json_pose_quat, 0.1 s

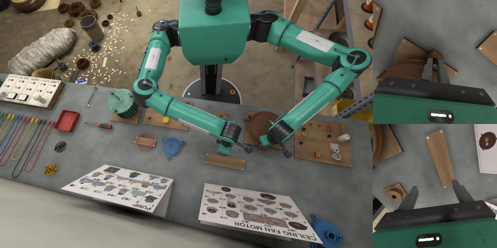R 632 46 934, 0 0 -100, 93 -36 0, 80. L 599 262 852, 0 0 -100, 24 -97 0, 12. Base. Camera 864 -38 1810, -38 -11 -92, -2 99 -12
{"right": {"position": [0.632, 0.046, 0.934], "rotation": [0.001, -0.825, -0.565, -0.002], "gripper": 0.080}, "left": {"position": [0.599, 0.262, 0.852], "rotation": [0.002, 0.993, 0.119, 0.002], "gripper": 0.012}, "base": [0.000, 0.000, 0.000]}

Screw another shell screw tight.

{"left": {"position": [0.599, 0.263, 0.853], "rotation": [0.002, 0.972, 0.235, 0.001], "gripper": 0.007}}
